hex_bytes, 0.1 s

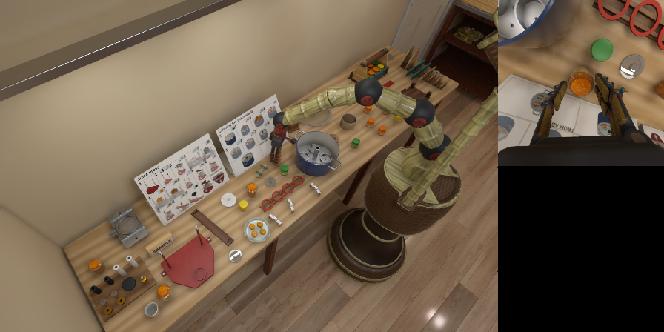R 158 1361 1030, 0 100 0, -40 0 -91, 62. Base. Camera 1435, 0 82 57, 100 0 0

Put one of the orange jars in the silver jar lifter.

7FE80670B8008008009A7800800800
